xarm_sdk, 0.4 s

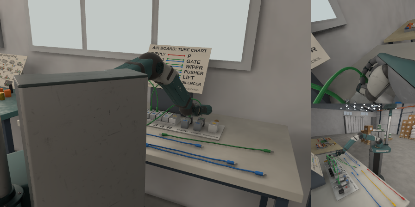R 333 -781 90, 75 -49 -45, -54 -84 1, 1, tips 16 35 106, 19 57 108, 7 46 63. Base. Camera -547 145 502, 79 -55 -29, -56 -83 4
arm.set_servo_cartesian([333.1, -781.3, 90.0, 178.6, -63.5, -31.8])
arm.set_gripper_position(11)
arm.move_thumb(16.4, 35.3, 105.7)
arm.move_index(19.3, 57.5, 108.5)
arm.move_middle(6.5, 45.6, 62.8)
base.move(0.0, 0.0, 0.0)

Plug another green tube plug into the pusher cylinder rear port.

arm.set_servo_cartesian([330.7, -783.0, 89.1, 178.3, -63.4, -31.6])
arm.set_gripper_position(3)
arm.move_thumb(19.5, 42.2, 102.7)
arm.move_index(20.0, 48.5, 102.4)
arm.move_middle(6.5, 45.6, 61.8)
base.move(-0.3, 0.0, 0.0)
